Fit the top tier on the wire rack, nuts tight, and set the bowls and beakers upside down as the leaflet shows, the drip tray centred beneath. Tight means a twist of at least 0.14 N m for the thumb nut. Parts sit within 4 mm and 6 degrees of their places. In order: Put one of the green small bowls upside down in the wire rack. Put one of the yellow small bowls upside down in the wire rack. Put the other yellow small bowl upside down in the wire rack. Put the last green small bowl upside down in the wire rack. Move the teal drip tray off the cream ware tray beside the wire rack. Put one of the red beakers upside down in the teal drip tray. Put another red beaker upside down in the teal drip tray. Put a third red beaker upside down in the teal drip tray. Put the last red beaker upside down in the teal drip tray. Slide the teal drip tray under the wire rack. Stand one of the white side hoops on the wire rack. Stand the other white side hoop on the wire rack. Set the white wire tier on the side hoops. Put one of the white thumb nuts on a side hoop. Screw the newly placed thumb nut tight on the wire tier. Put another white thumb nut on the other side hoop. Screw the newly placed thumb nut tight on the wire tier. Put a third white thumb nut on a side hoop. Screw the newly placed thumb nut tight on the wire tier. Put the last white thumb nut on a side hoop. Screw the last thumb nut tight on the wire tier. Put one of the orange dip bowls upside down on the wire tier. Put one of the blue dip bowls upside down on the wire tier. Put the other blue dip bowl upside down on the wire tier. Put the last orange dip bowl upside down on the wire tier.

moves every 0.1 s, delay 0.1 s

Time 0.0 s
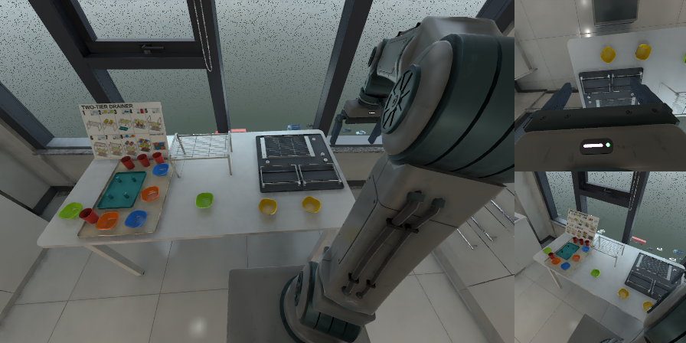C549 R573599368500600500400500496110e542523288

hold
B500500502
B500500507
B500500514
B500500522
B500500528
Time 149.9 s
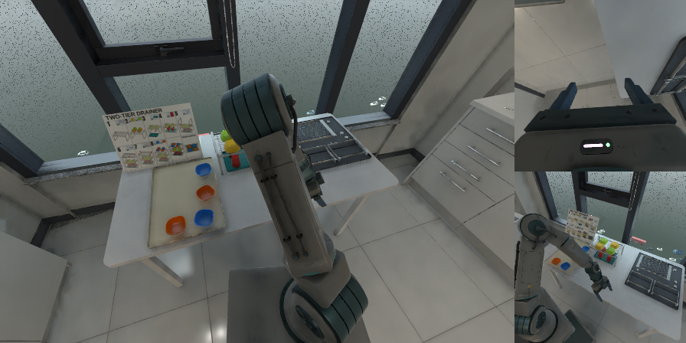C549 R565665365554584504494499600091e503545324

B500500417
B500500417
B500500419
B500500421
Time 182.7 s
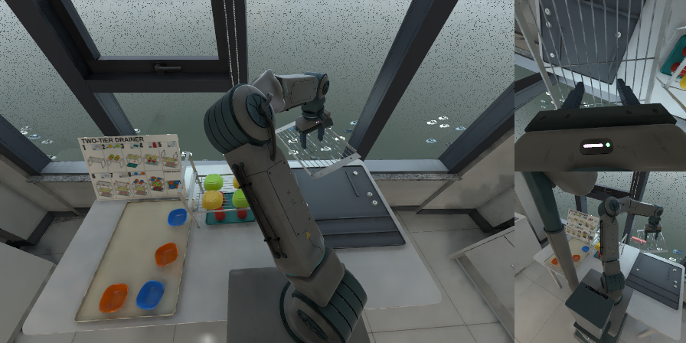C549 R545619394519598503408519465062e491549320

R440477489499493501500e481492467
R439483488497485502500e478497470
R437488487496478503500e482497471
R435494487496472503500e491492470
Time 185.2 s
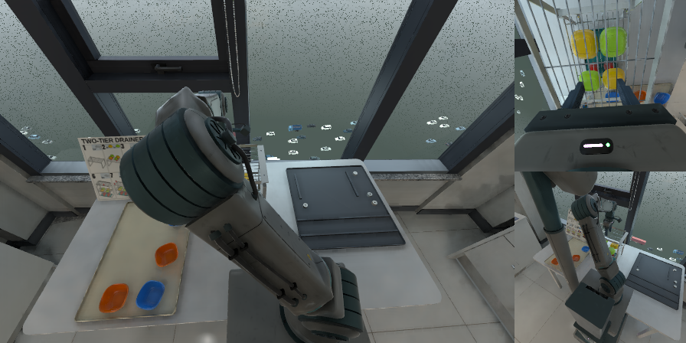C549 R472628370499600499505499400062e482540289

R500507500
R500506500
R501503500
hold
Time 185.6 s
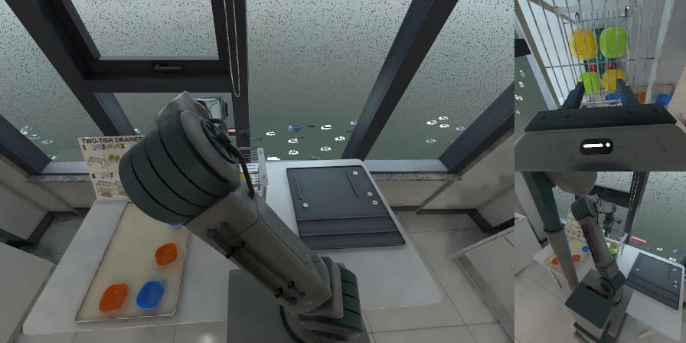C549 R472631370499600498505498400062e481541290

hold
R500500500
R500501500500500500510
R500501500500500500504
R500500500
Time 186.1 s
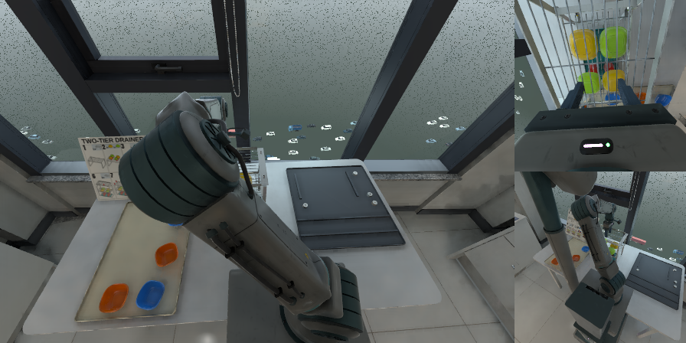C549 R472631370500600498505498400066e481541290

hold
R500500500
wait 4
R500495500
R500490500
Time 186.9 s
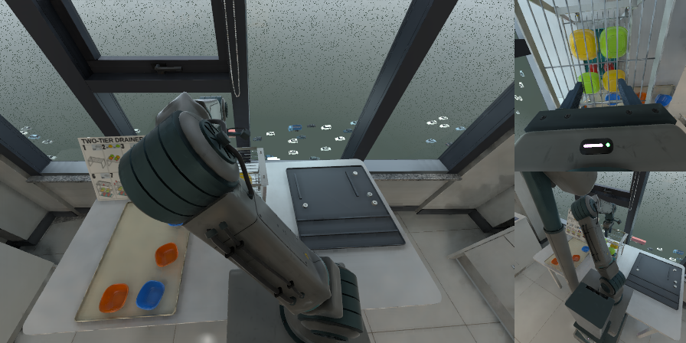C549 R472631370500600498505498400066e481541290

R501488500
R501489500
R500493500
hold
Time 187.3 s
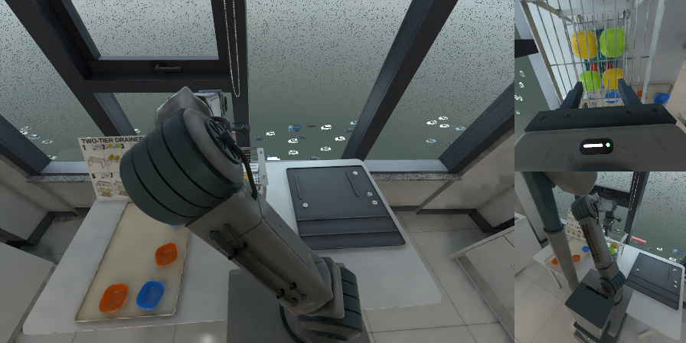C549 R472626370499600498505498400066e483540289

hold
hold
R501494501500499501465
R501488502500496503500
R504480507501490508500
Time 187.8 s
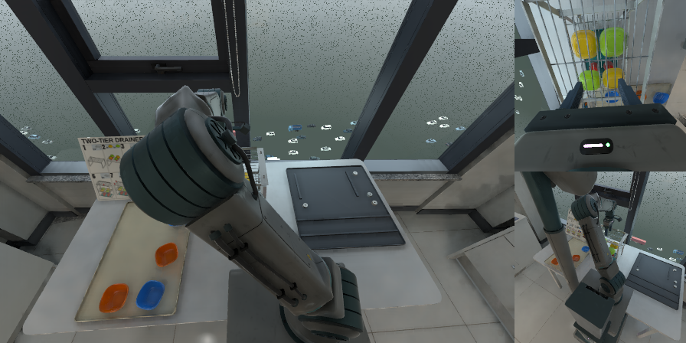C549 R472624371498600498508499400036e484539289

R507476513502485513500
R512474522506485519500
R516474528509487522500
R521477530513490523500
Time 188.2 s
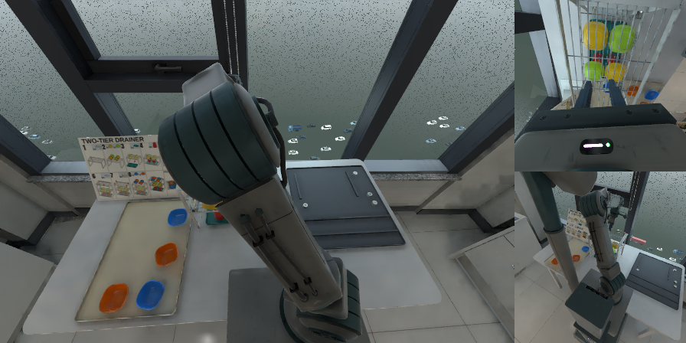C549 R476614379472596503527511404031e499532294

R525481530516494523500
R528485530518499521500
R531487529519503519500
R535491528520507516500
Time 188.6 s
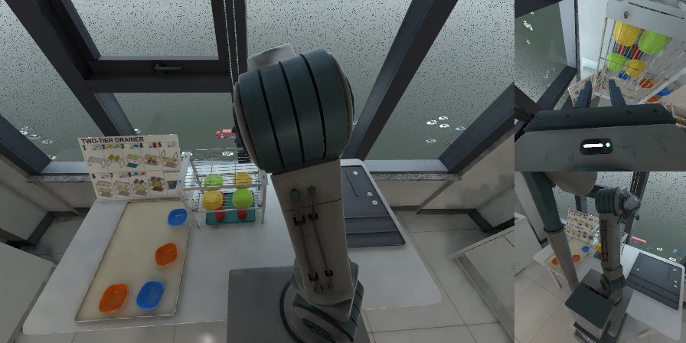C549 R485607390447582522524539411031e513527296

R540494527521511513500
R544498525520515510500
R548502523519518506500
R552508519516521503500e506500501
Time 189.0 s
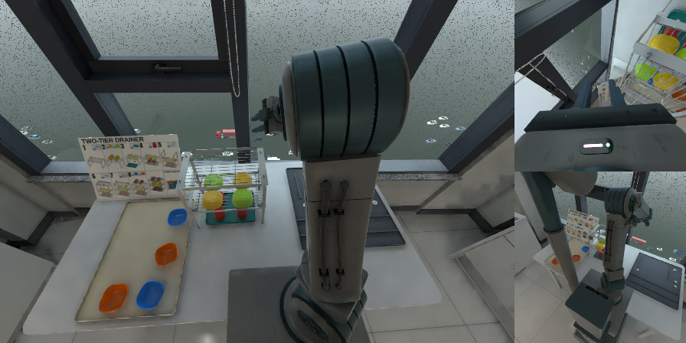C549 R505606402442558558497569427031e521526297

R556514515512525500500e500501503
R558521510507527498500e496502505
R558526504503529496500e490504508
R556533498498530496500e483507511
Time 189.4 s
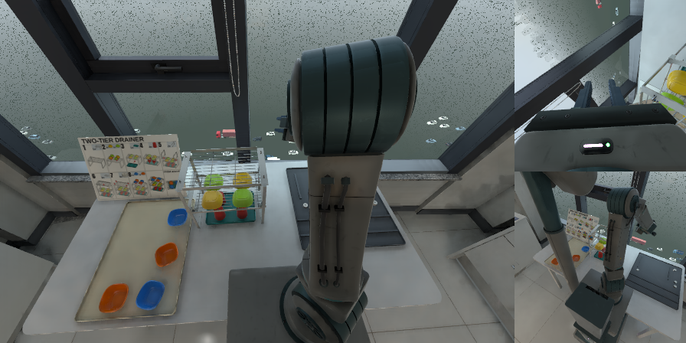C549 R526612407466550579475577441031e520527299

R551538493494530497500e477510515
R546542488490530499500e472514519
R541545483488531500500e470517521
R535548479487532503500e471519523
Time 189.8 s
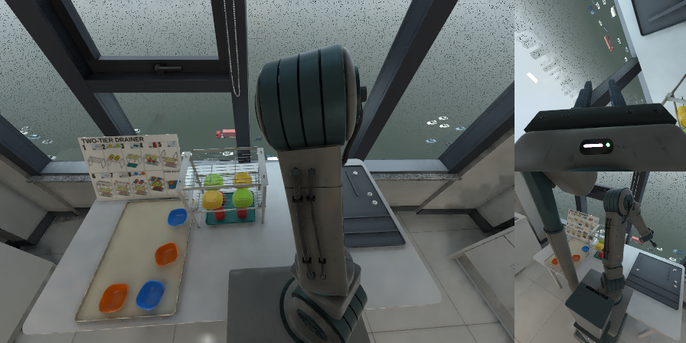C549 R550631402508561578450571450031e510532307

R529550476487533507500
R523551474487534510500
R517550473488534513500
R511547474489532515500
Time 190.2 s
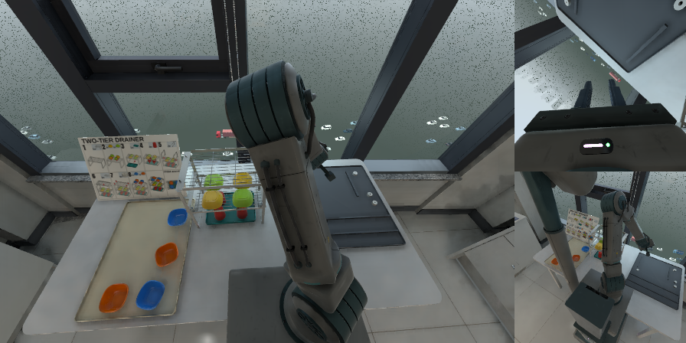C549 R560650393530575558425556466031e506539318

R506543475489529515500
R503538477488524509500
R501534478487519503500
R497531481488515505500
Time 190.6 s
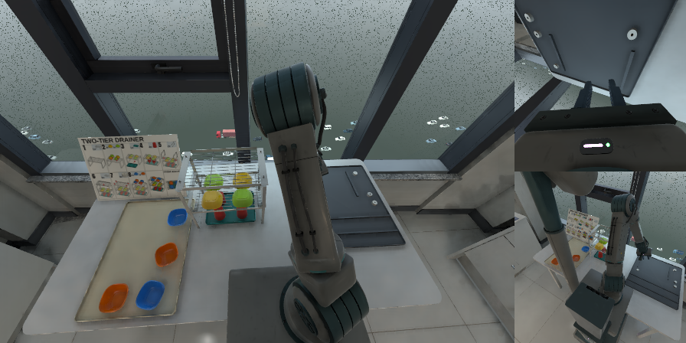C549 R562669381536589528408539494031e512544327

R496528483490514511500
R497525485491513514500
R494522488492510515500
R492519490493508515500
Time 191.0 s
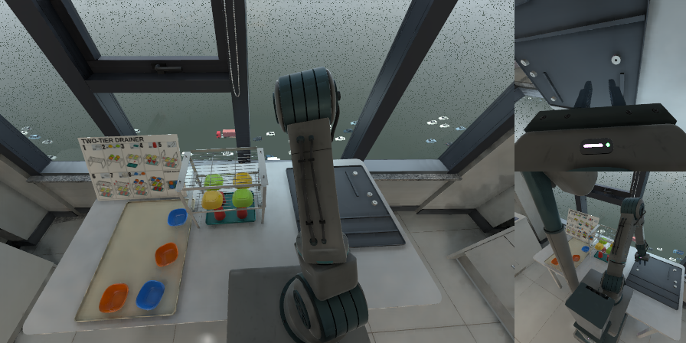C549 R560680375524597509403523508031e529546334

R493516492494506515500
R494513494495504514500
R496509496497502512500
R497505498499501508500
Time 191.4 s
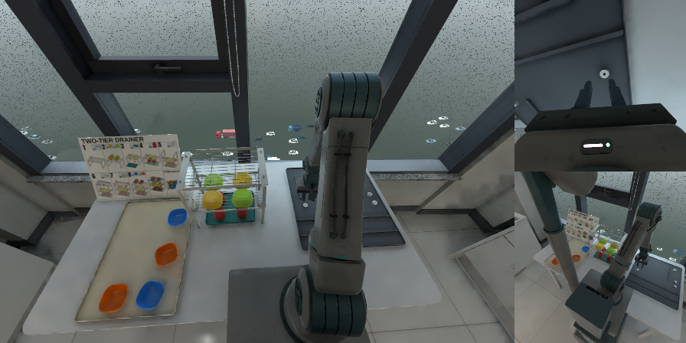C549 R558686372505600501401505513031e548548336

R498503499499501505500
hold
hold
R500500500
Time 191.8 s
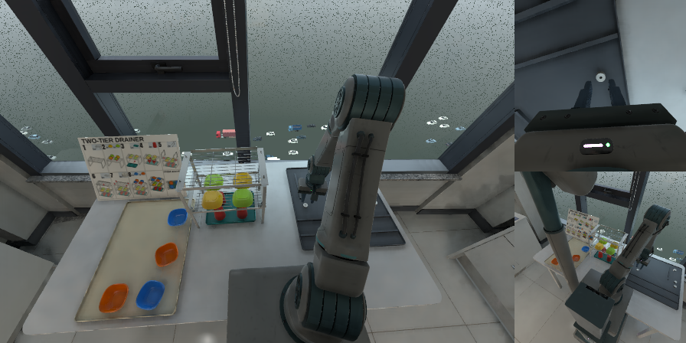C549 R557687372501600500401501514031e552549336

hold
hold
R500506500500500501500
R499513500
R500517500
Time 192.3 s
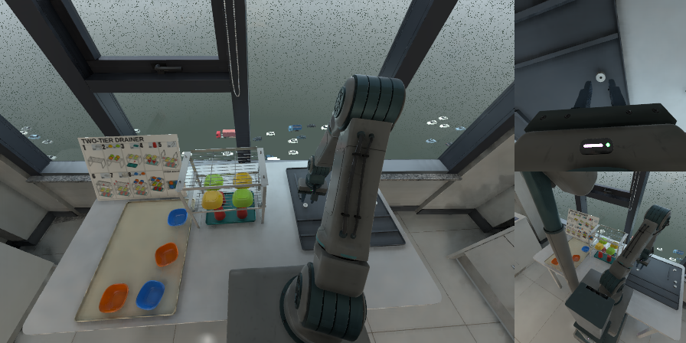C549 R557689372500600500401500514031e553551338

R500517500
R500516500
R499513499
R499507499
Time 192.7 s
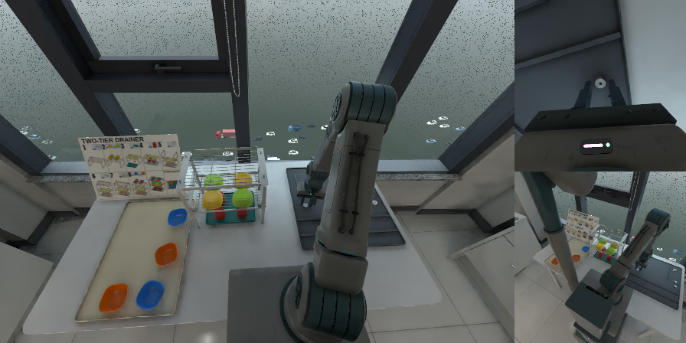C549 R557695372500600500401500514031e553555342

R500502500
hold
R500500500
R500500500500500500469
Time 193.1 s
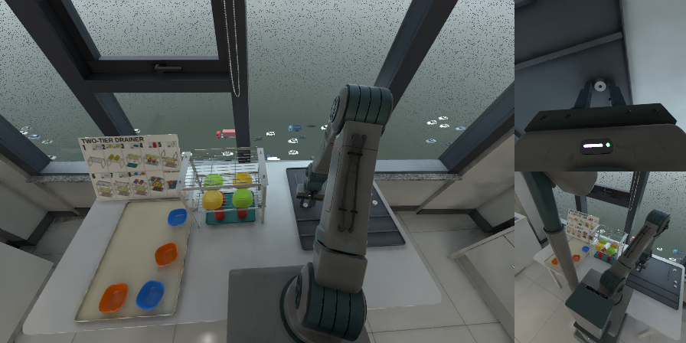C549 R557697372500600500401500514026e553556342

hold
hold
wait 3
R500493500
R500485500500498500500
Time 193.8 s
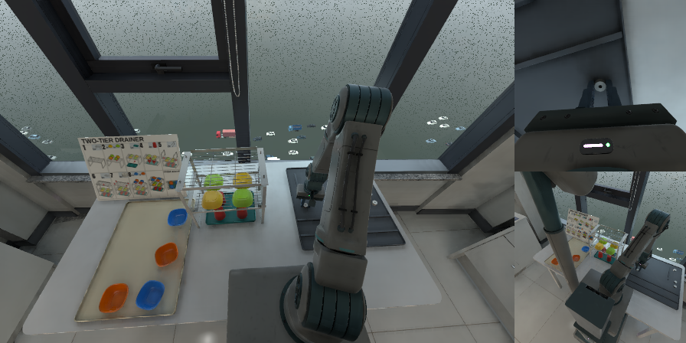C549 R557696372500600500401500514021e553555342

R499474500500492500500
R497465500500484500500
R495456502500474500500
R493452503500466500500
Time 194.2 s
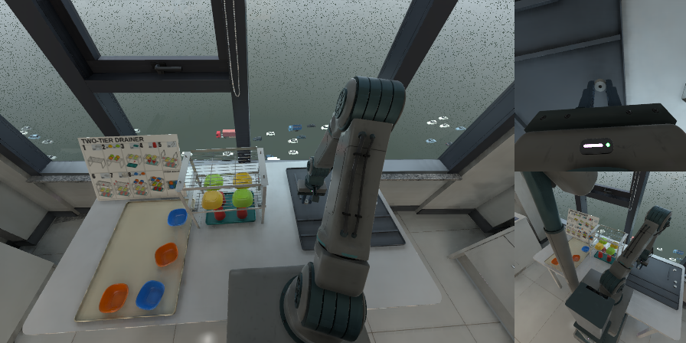C549 R556684372500600501400500497021e553545332

R492453504500462500500
R491455505500461500500
R489456505500461500500
R487457505500461500500
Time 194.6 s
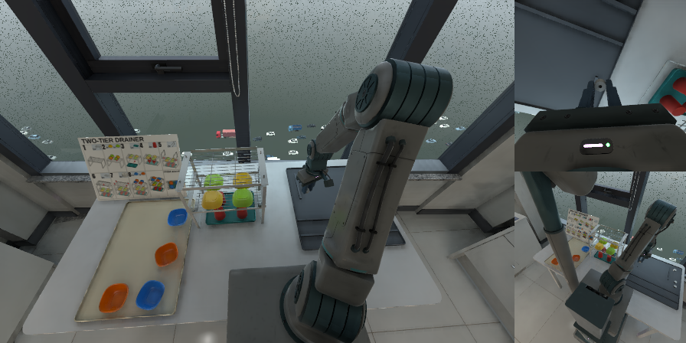C549 R551662374500600501421501438021e555536318

R484458504500460500500
R481458504499460500500
R477458503499461501500
R474458503500461501500
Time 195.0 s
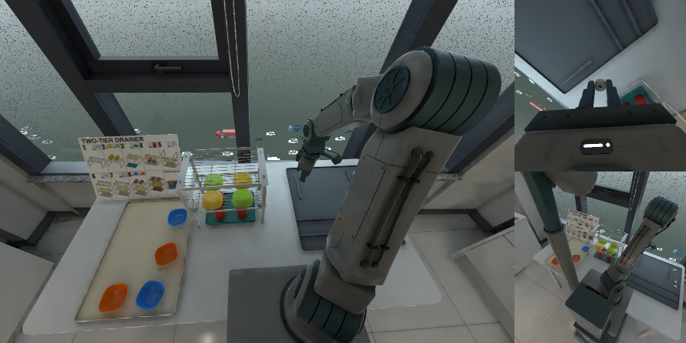C549 R545646376500600500462500407021e553531308

R469459502500461501500
R464460500500460500500
R458463498500460500500
R453465496500461501500
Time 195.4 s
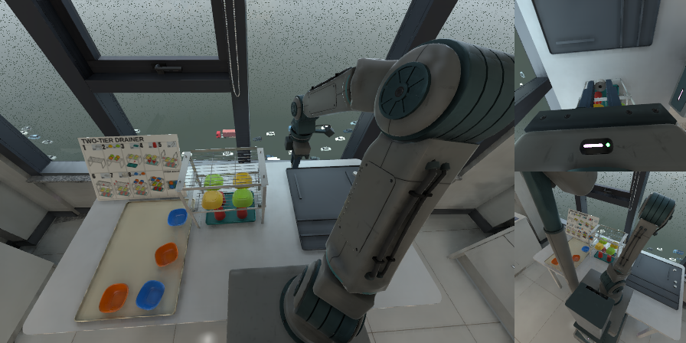C549 R531629376500600500520500402021e548527301

R447469494500461501500
R444474492500461500500
R441480490500461500500e494501505
R440485488500461501500
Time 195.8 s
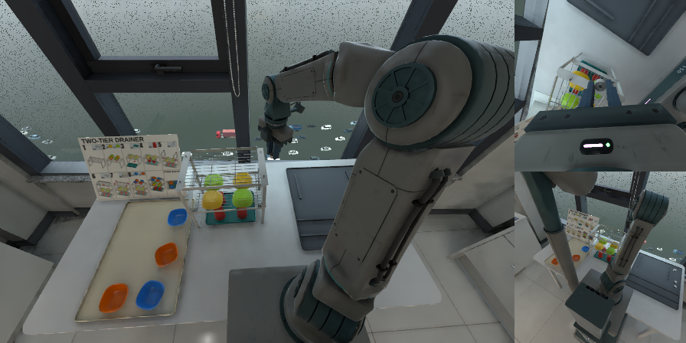C549 R505616373501600500575499434021e544526301

R441490487500461501500
R442494485501461501500
R443498484501461500500
R445501483500461500500
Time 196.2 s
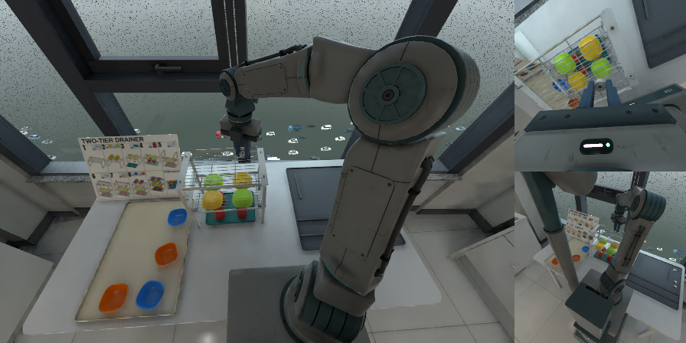C549 R480613367501600501599499487021e541529308

R446504483500461500500
R447506482500461501500
R447508480500461500500
R448510480500463500500
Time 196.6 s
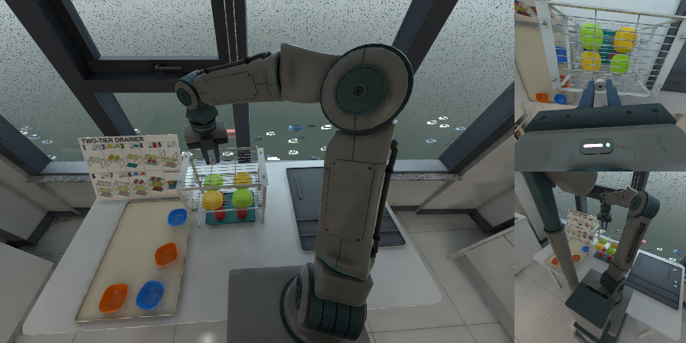C549 R457615359501600500590499544021e533536321

R453511481501469500500
R462510484501475501500
R475508488500483501500
R485506494500490500500
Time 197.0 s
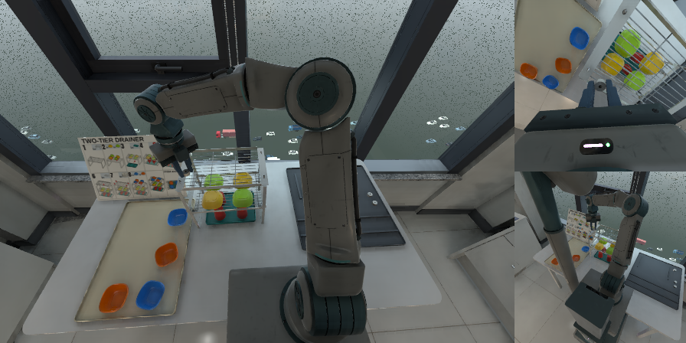C549 R442619352501600501568498573021e524542329

R493503497500495500500
R497501498
hold
hold
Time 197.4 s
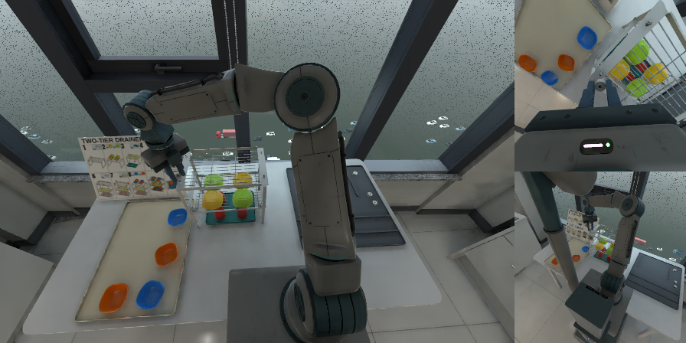C549 R439620351501600501563498578021e522543330

hold
R499502501500495500500
R498504502500489500500
R497506503500483500500
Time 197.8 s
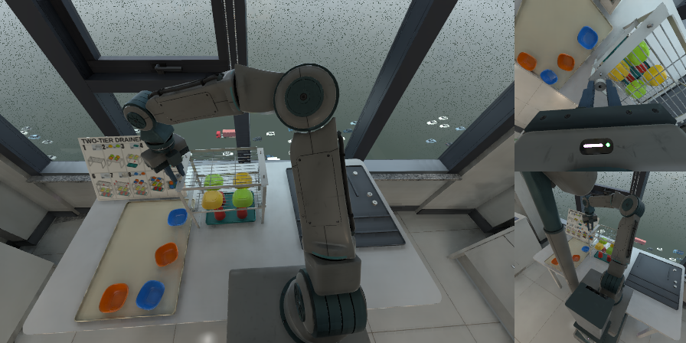C549 R438621351501600501554498584021e522544331

R497507504500479500500
R498507504499480500500
R498506503499484501500e501511512
R499507501500491501500e502510511
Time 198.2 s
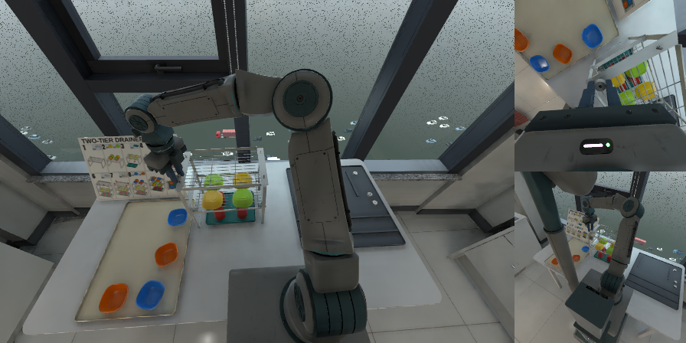C549 R437624353500600501530499595021e522549336

R500509500e501509510
R500510500500499500500e500509509
R500510500e500509508
Re500505505
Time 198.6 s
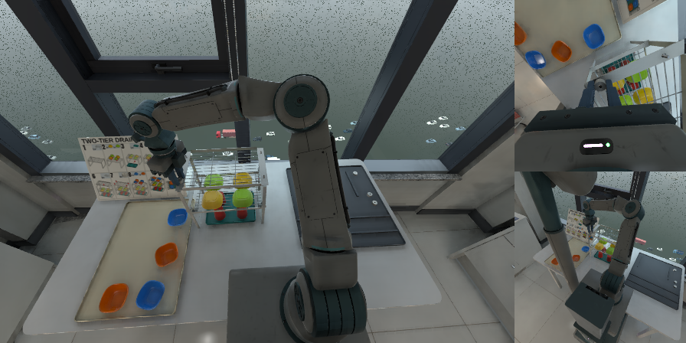C549 R437627353500600501528499596021e522552340

hold
hold
hold
R500502500500525500500
R500502500500550500500
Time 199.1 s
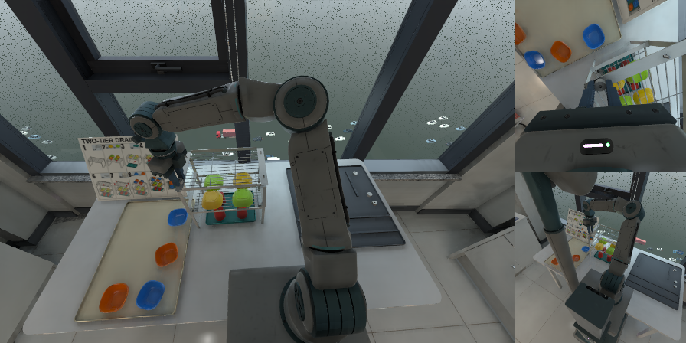C549 R437628353500600501541499591021e522551339

R500502500500560500500
R500502500500561500500
R499502499500562500500
R499502499500562500500
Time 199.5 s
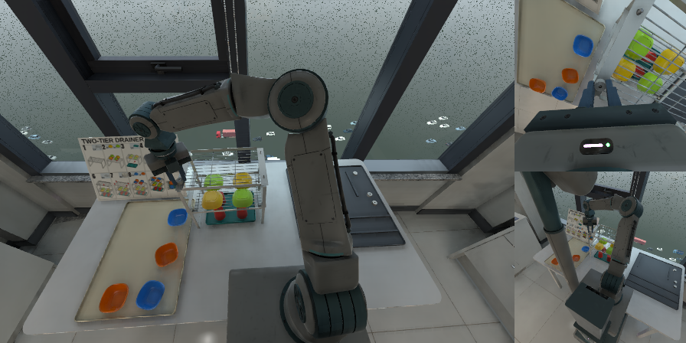C549 R437628353501600501597499526021e518545331

R499502499500561500500
R499502499500561500500
R499502499500561501500e492493486
R499502499500562501500
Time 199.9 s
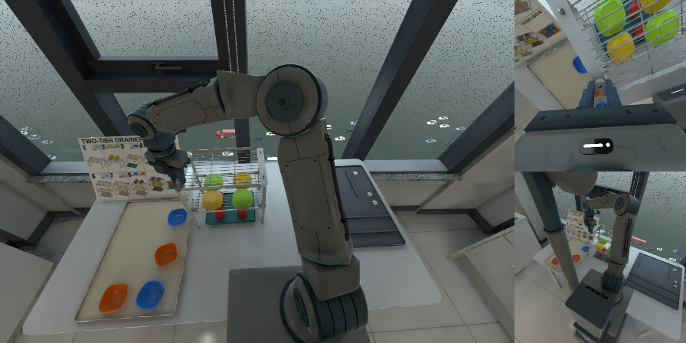C549 R437628353501600501587500451021e514540323

R499502499500562501500
R499502499500561501500
R499502499500561500500
R499502499500562500500
